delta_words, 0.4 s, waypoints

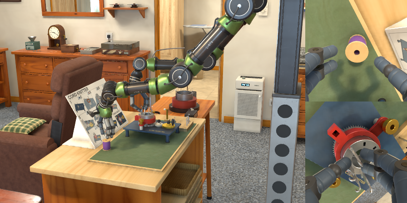R -65 642 2097, 30 95 5, 83 -29 48, 12, tips 0 -15 145, 12 14 146, -12 14 146. L -237 702 1879, 2 100 -3, -58 3 82, 52, tips 0 35 146, 12 -34 147, -12 -34 147. Base. Camera 795, 0 28 96, 100 1 0

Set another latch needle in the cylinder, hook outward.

R right 19 up 43 away 8 ccw 13 open 2t500499500i500501500m500500500 L right 0 open 1t500500500m500500500 B500500500
